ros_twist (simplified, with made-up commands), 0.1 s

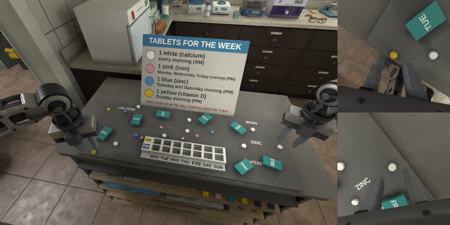R 475 -329 63, 0 0 -100, -41 -91 0, 34. L 332 324 59, 1 0 -100, 41 -91 1, 32. Base. Camera 118 14 509, 67 13 -73, 18 -98 0

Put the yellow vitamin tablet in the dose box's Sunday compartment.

right_twist: {linear: {x: 0.000, y: 0.000, z: 0.000}, angular: {x: 0.00, y: 0.00, z: 0.00}}
right_gripper: {position: 0.034}
left_twist: {linear: {x: 0.000, y: 0.000, z: 0.000}, angular: {x: 0.00, y: 0.00, z: 0.00}}
left_gripper: {position: 0.032}
cmd_vel: {linear: {x: 0.000, y: 0.000}, angular: {z: 0.00}}
